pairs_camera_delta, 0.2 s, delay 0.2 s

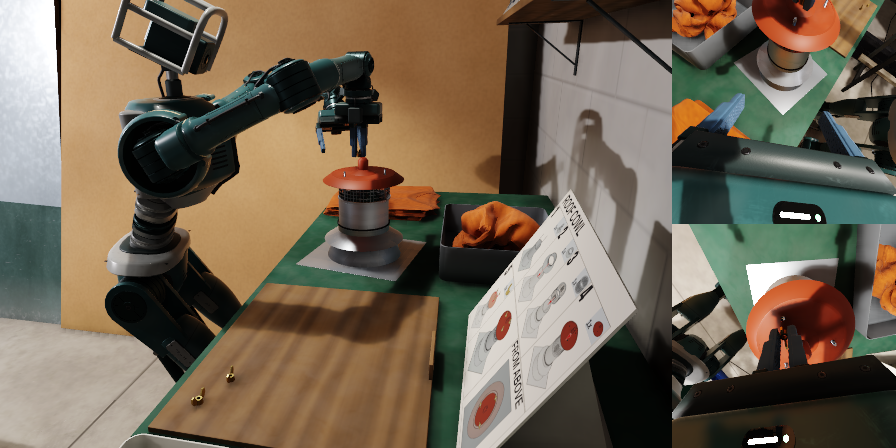R 58 -181 1233, 2 95 32, 96 6 -26, 12. L 19 -224 1417, 16 88 -44, -98 9 -18, 104. Base. Camera 1311, -3 -94 -33

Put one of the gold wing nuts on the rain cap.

R: position x=+2 y=+3 z=+3 grip=-11 | L: position x=+0 y=+0 z=+0 | base forward=+0 left=+0 turn_left=+0.0
